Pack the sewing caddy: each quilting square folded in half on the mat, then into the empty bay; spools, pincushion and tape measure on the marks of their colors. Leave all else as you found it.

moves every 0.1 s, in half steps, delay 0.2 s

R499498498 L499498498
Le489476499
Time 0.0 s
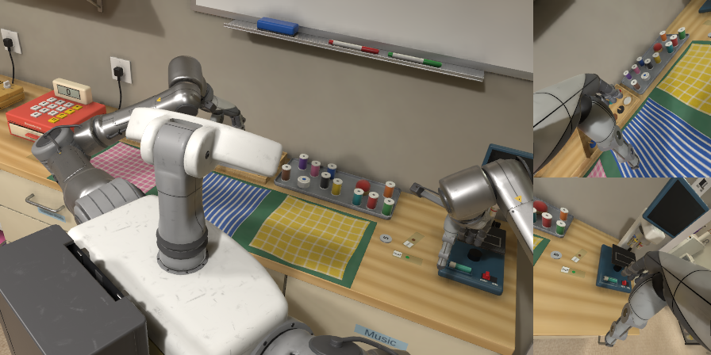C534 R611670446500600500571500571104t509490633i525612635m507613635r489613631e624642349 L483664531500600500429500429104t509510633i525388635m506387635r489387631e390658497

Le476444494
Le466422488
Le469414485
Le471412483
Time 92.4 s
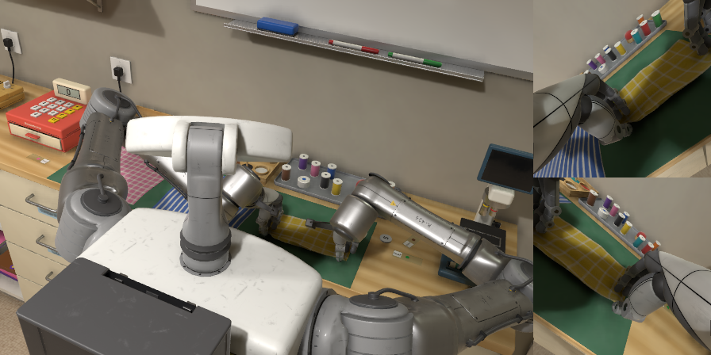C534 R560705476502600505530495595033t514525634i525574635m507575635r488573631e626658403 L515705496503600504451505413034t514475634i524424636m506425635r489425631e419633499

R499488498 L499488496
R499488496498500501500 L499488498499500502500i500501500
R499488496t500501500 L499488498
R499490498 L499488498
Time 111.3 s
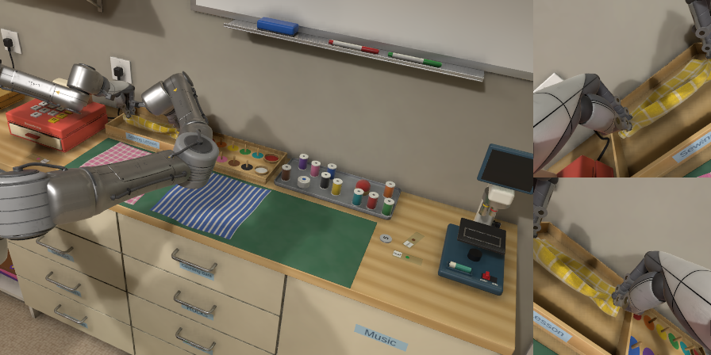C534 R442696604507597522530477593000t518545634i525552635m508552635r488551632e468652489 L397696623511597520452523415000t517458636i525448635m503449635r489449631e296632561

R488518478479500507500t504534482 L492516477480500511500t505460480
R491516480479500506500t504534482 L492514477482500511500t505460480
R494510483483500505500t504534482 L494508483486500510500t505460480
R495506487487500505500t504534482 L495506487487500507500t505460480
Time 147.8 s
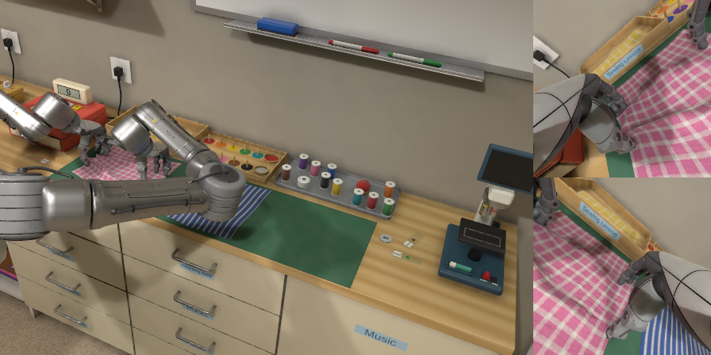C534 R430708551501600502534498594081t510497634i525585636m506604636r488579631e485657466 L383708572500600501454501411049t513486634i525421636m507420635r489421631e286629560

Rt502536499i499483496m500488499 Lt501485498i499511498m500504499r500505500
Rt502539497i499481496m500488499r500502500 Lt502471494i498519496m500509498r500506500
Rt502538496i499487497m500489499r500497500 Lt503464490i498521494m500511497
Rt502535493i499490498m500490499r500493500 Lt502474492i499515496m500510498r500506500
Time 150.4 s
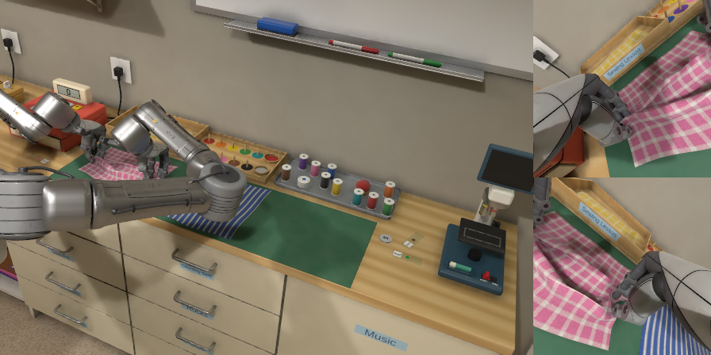C534 R430708551501600502533497594013t515531634i524553635m506569635r488556632e485656465 L383708573500600502454502411013t516468634i525440635m507437635r489443631e286629560

R498504499t499495501i502508503m500506501r500508502 L497502497t499506501i501492501m500493501r500492502
R497508497498500501500t496479502i503532505m500522502r500524504 L497506497t496522502i501473503m500479503r500472504
R497510495t495468500i501548501m500529501r500545501 L497506497t494534500i501462502m500465501r500458502
Rt495468499i500545500m500532499r501537499 L498506499498500501500i499459499m500462499r500460498
Rt496475497i498542497m500526497 Lt496528496i498464495m499467497
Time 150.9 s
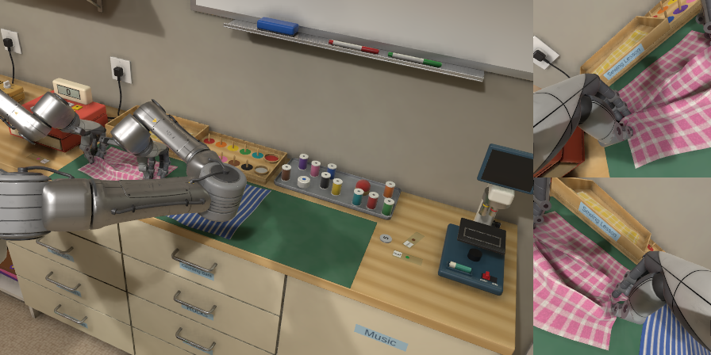C534 R430708550501600502533498594031t514524636i525562638m506580637r488571635e485656465 L383708572501600502454502411032t514475635i525429637m507426637r489427635e286629560

Rt498490499i498536494m500513498r500512497 L501506504t498516497i498473494m499476496r500488497
Rt500497500i498535491m500503500 Lt498511497i500494498m499482496
Rt500499500i500519494m500499501 L499502498i501505502m500489498
Rt500506501i501497501m500496501r500498500 Lt500501500m500496500
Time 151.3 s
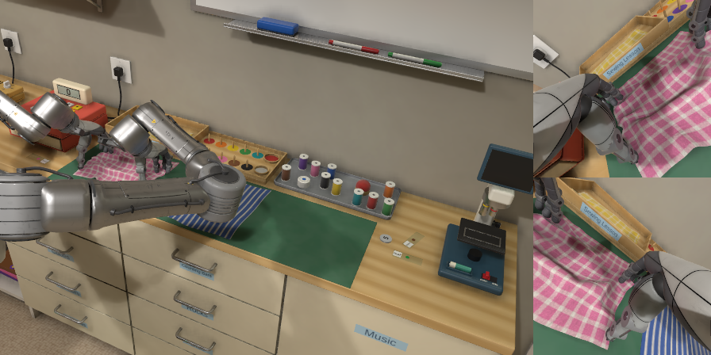C534 R430708550501600502533498594099t509494634i523607635m506611635r489604632e485657466 L383708572500600501454501411104t509509633i524385633m506389634r489394632e286630560

R501506496t500510502i501489503m500495501r500495500 Lt501491502i500507502m500508503r500504500
Rt500511502i501488503m500494501 Lt501484503i500508502m500512503r500505500
R499506496t500511502i500491502 L499500498t501480503i500510502m500512502
Rt500511502 Lt500483502i500508501
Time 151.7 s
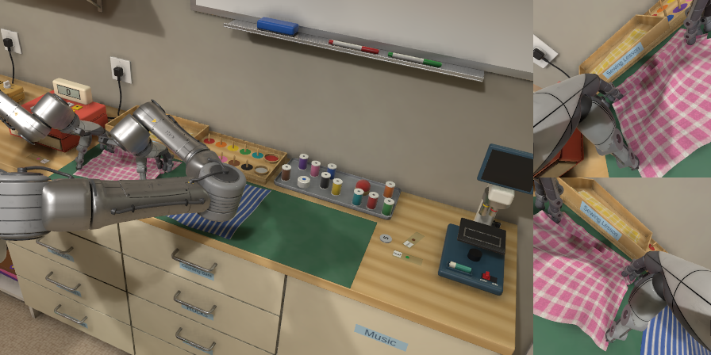C534 R430708550501600501533498594097t509495634i524605635m506611635r489603632e485657466 L383708572500600501454501411104t509509633i525391635m506385634r489395631e286629560

Rt500510501 L499502498t500491501r500501500
R499506498t500509501 L499502498t499496500i500501500r500502500
Rt500509501 Lt499498500
Rt500508501 Lt499500499r500502500
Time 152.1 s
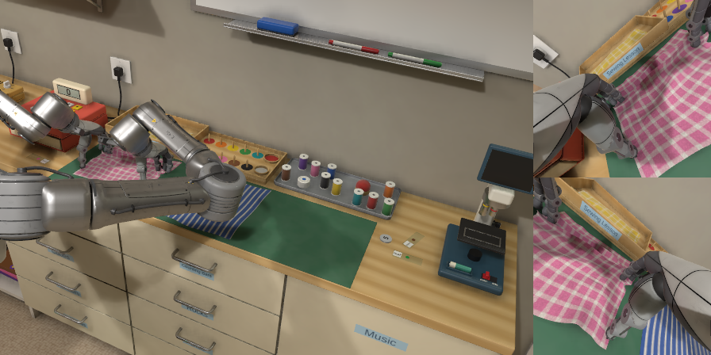C534 R430708550501600501533499594091t510498635i524601636m506609635r489602631e485657465 L382708571500600501454501411084t511497635i525400636m506394635r489398631e286629560

R499506498498500501500t500507501i500499500 L499502498498500501500i500498499
Rt499506501 Lt499501500
Rt499504500 Li500499499m501503500r500502500
R499506496t499502500i500501500 Lt499505500i500497500m501501501r500494500
Rt499502500m500497500 Lt499506499i500496500m501500500r500493500
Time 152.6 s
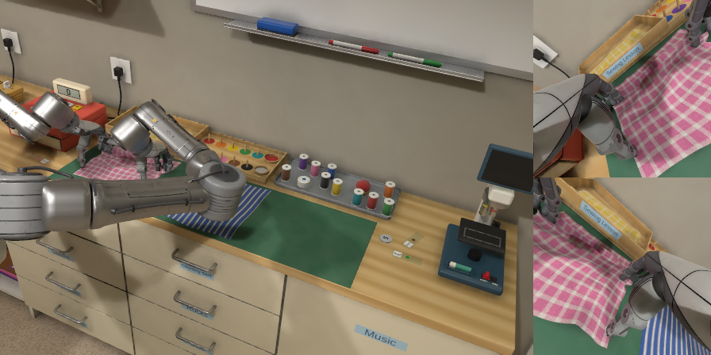C534 R430708550501600501533499594088t510500635i524600636m506609635r489602631e485656466 L383708571500600500453500411086t511498634i525398636m506394635r489400631e286629560

Rt499501500r500499500 Lt499507499i500496500r500493500
Rt499500500 Lm501500500
R499502496t499499499i500501499 L499498498t500501500m501500501
R499496496t499498499i500502499m500498500 L499492498
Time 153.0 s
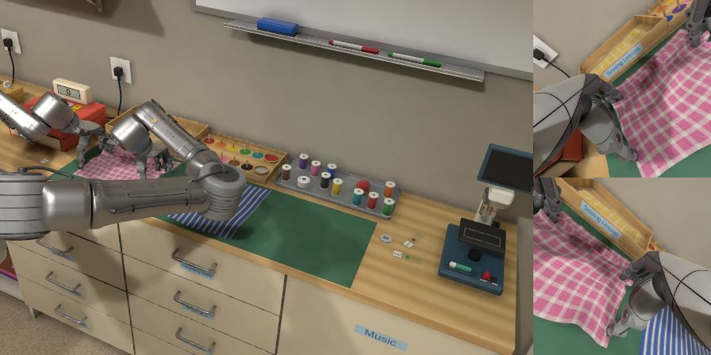C534 R430708550501600501533499594088t510500635i524601636m506609635r489601631e485656466 L382708571500600501454501411095t510505634i525394636m506393635r489393631e286629560

R499486498 L499482498
R499474498t500499500i501500500m500497500r500498500 L499472498
R498472499t500497500i500504500m500500501r500506500 L498472499
R498478499m500500501 L498480499m499500500
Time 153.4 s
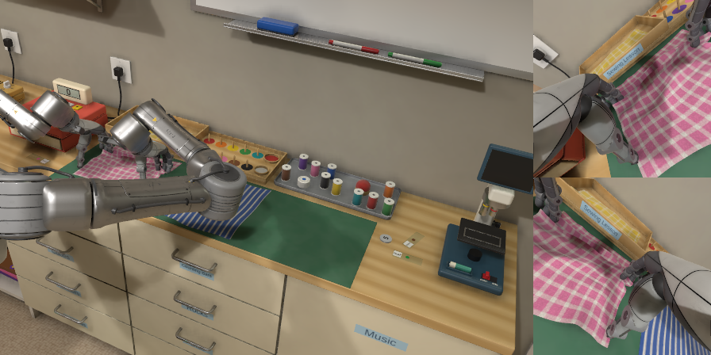C534 R430706550501600500533499594090t510498634i525602636m506607635r489601631e485655466 L383705571500600500453500411096t510505634i525393636m507393636r489393631e285627560

Rm500501500
R499496498
L499498498
hold
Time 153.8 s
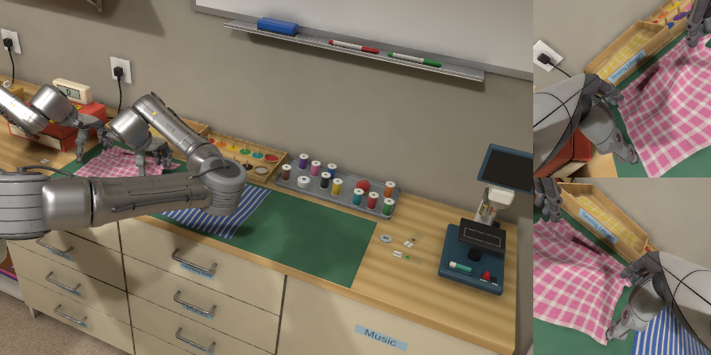C534 R430703550501600500533500594095t510496634i525606636m506607635r489607631e485653466 L382703571500600500453500411095t510505634i525393636m506393636r489393631e285625560

hold
R497494497t500501500i500499500m500498500r500499500 L497494497t500498500i500501500m500501500r500501500
R497488495498500501500t501504500i500495500m500495500r500495500 L497490495498500501500t501495500i500505500m500504500r500505500
R494480493496500501500t501507500i500492500m500491500r500492500 L497484490496500501500t501492500i500508500m500508500r500508500
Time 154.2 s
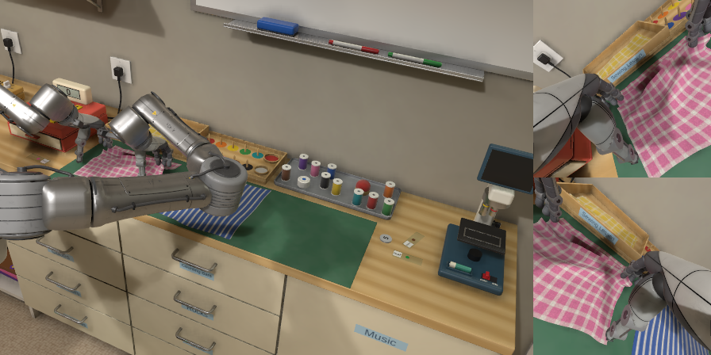C534 R429703550501600500533500594094t510496634i525606636m506607635r489607631e486653466 L382702571500600500453500411095t510505634i525394636m506393636r489393631e285625560

R493476489495500503500t502510500i500490500m500490500r500490500 L496478486497500503500t502490500i500510500m500510500r500510500
R490474486493500504500t502510500i500490500m500489500r500489500 L493476481495500503500t502489500i500510500m500511500r500511500
R490478484492500502500t502510500i500490500m500489500r500489500 L494476477493500504500t502489500i500511500m500511500r500511500
R487486483490500503500t502510500i500490500m500489500r500489500 L492486475491500504500t502489501i500511500m500511500r500511500
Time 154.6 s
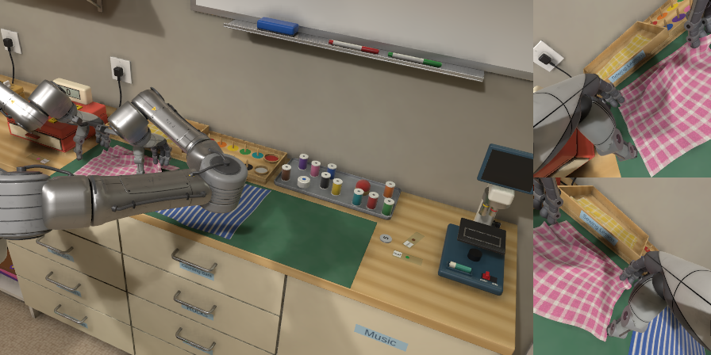C534 R428699548499600497534503594076t511504634i525596636m506597635r489597631e486650467 L382699569499600498454497411076t511495634i525403636m506402636r489402631e284622559

R489494480491500504500t502510500i500489500m500489500r500489500 L489494474491500504500t502489501i500511500m500511500r500511500
R488498478489500505500t501509500i500495500m500495500r500495500 L489500472491500504500t500497500i500502500m500501499r500505500
R488502478488500503500t500503500i500496500m500495500r500496500 L488502470491500506500t501486498i500508499m500504499r500504500
R489504480490500503500t500503500m500498500 L488504470491500506500t500501500i500502500m500503500
